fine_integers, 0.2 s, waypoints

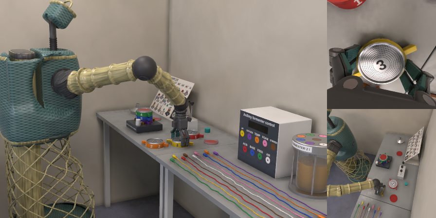R 644 -443 14, 1 0 -100, -4 -100 0, 106. Base. Camera -618 -2487 780, 48 85 -23, 87 -49 2
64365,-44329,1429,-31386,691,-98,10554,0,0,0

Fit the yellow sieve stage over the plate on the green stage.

64377,-44372,1376,-31381,690,-97,9565,19,1,-1
